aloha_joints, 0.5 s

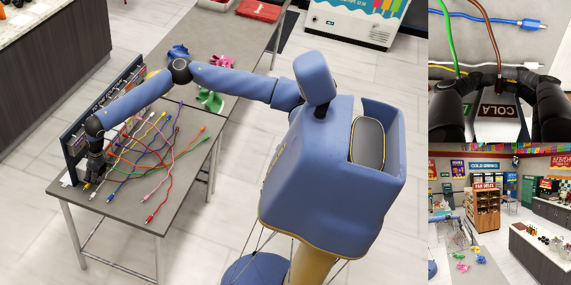R joints 91 4 -116 62 -65 9 64, 937 58 52, 8 -1 -100, 6 100 0, 8, tips 0 -17 158, 15 11 160, -15 16 161. Torso joints 760. Base. Camera 150 1082 1547, 16 -69 -71, -95 -30 8
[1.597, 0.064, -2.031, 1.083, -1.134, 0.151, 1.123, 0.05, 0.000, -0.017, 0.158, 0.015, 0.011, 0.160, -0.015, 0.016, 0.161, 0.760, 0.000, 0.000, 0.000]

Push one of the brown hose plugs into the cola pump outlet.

[1.593, 0.045, -2.053, 1.032, -1.113, 0.167, 1.103, 0.00, 0.000, 0.007, 0.142, 0.015, -0.010, 0.147, -0.015, -0.007, 0.147, 0.762, 0.000, 0.000, 0.000]
